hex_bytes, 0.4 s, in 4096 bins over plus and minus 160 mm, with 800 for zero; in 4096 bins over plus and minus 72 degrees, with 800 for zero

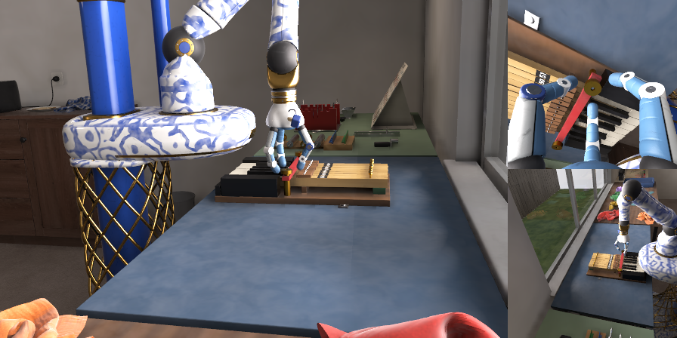R 65 277 1221, 0 100 0, -96 0 29, 51, tips 0 -32 147, 33 16 147, -27 16 147. Base. Camera 1137, -1 23 97, 100 5 0

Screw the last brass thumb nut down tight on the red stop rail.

8087FF4DE7FB7FE5B15F080074780189585A80476685C801800800800
